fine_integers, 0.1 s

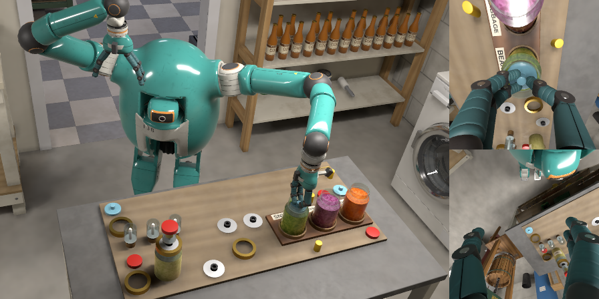R 282 -115 398, 0 0 -100, 0 100 0, 126, tips 0 -75 146, 12 74 147, -12 74 147. L 472 501 151, 0 0 -100, 94 35 0, 6, tips 0 11 146, 12 -13 147, -12 -10 146. Base. Camera 1642 264 1259, -78 -1 -63, -10 99 10
28181,-11456,39819,11,31400,25,12610,0,-7489,14558,1151,7364,14674,-1152,7364,14674,47159,50140,15059,17968,25757,-49,553,0,1085,14555,1151,-1343,14677,-1152,-1013,14649,0,0,0

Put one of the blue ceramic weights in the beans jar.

28176,-11460,39822,11,31399,25,12610,0,-7487,14559,1151,7361,14675,-1151,7361,14675,47163,50124,15096,17971,25753,-47,1030,0,1385,14555,1152,-1643,14677,-1152,-1313,14649,2,2,0
